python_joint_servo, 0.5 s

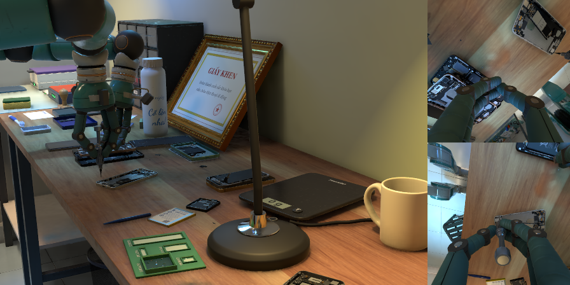R joints 116 51 -87 104 94 -78 60, 481 -68 75, 0 0 -100, 96 29 0, 4, tips 0 -11 145, 12 10 146, -12 11 146. L joints 100 38 -64 66 -84 96 -89, 552 70 52, -28 -13 -95, -70 -65 29, 0, tips 0 5 145, 12 -3 147, -12 -5 146. Torso joints 384. Base. Camera 172 -1256 391, 43 87 -25, 90 -45 -2
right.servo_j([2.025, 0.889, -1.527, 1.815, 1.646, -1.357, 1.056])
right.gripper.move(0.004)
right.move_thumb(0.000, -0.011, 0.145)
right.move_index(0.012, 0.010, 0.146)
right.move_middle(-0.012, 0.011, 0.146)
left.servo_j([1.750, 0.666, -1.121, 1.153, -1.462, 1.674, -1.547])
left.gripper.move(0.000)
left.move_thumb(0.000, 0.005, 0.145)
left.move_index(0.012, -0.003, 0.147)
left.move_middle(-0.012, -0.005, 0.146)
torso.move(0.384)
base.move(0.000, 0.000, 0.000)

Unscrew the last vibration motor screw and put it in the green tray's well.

right.servo_j([2.045, 0.880, -1.545, 1.802, 1.665, -1.347, 2.098])
right.gripper.move(0.000)
right.move_thumb(0.000, 0.010, 0.134)
right.move_index(0.012, -0.004, 0.140)
right.move_middle(-0.012, -0.008, 0.137)
left.servo_j([1.751, 0.667, -1.120, 1.155, -1.462, 1.675, -1.545])
left.move_thumb(0.000, 0.003, 0.144)
left.move_index(0.012, -0.001, 0.146)
left.move_middle(-0.012, -0.004, 0.145)
torso.move(0.383)
